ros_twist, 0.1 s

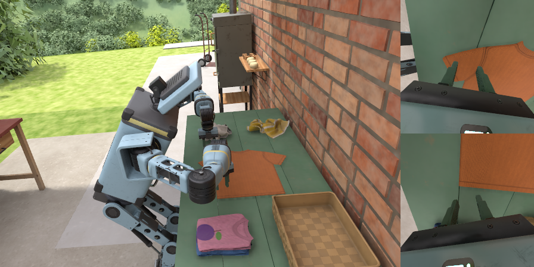R 393 -190 867, 0 0 -100, 95 31 0, 40. L 351 190 860, 0 -8 -100, 100 3 0, 43. Base. Camera 343 -1319 1717, -2 89 -45, 100 -2 -9

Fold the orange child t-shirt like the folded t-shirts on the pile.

right_twist: {linear: {x: 0.000, y: 0.056, z: -0.093}, angular: {x: 0.00, y: -0.04, z: -0.53}}
right_gripper: {position: 0.037}
left_twist: {linear: {x: -0.053, y: -0.067, z: -0.076}, angular: {x: 0.17, y: -0.04, z: -0.03}}
left_gripper: {position: 0.041}
cmd_vel: {linear: {x: 0.000, y: 0.000}, angular: {z: 0.00}}
